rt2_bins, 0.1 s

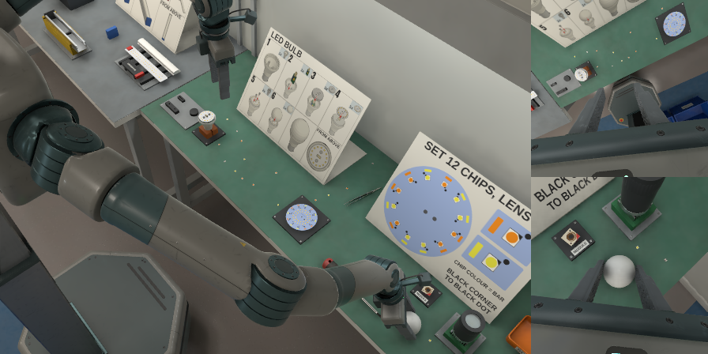R 545 -791 20, 29 -35 -89, -77 -64 0, 59. L 521 -106 353, 1 1 -100, -34 -94 -1, 56. Base. Camera -62 -924 1277, 41 45 -79, 74 -67 0

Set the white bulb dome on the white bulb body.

0 128 128 132 128 128 128 140 129 132 127 128 127 128 144 128 128 128
